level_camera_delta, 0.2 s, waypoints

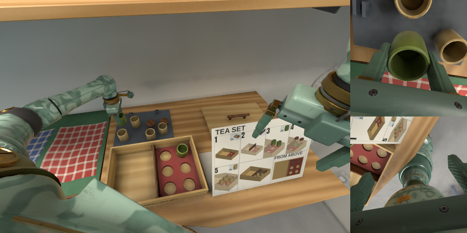R 231 252 143, -1 100 0, 80 1 -61, 110. L -291 548 484, -1 100 0, 14 0 -99, 52. Base. Head 25 48. Camera 641, 0 74 67, 100 0 0

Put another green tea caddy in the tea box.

R500499499500498500500 L540450470499513499495 B500500499 E501499
